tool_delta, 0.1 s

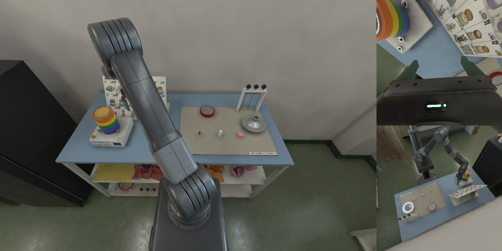R -302 589 678, -1 100 0, 59 1 81, 110. Base. Head 1 49. Camera 1571, 0 76 65, 100 0 0

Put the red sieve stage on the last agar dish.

R470542514499500499500 E499500
